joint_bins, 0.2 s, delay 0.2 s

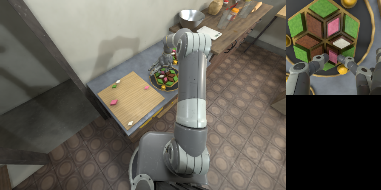R joints -1 52 3 73 -19 65 -118, 732 35 53, 0 2 -100, -25 97 2, 21, tips 0 -24 176, 30 114 165, 0 20 178, -30 114 166. Torso joints 727. Camera 9 161 783, 53 4 -84, 7 -100 0

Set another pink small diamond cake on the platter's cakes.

128 126 128 128 127 130 127 46 128 127 128 128 128 128 128 130 128 128 128 128 128
